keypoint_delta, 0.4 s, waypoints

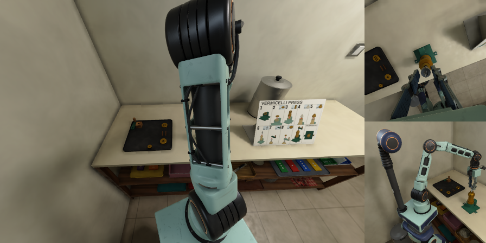R 175 435 527, -1 100 1, 99 1 -10, 39. Base. Head -22 45. Camera 1498, 0 71 71, 100 0 0

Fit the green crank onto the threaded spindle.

R500490500496500501505499500 B499500500
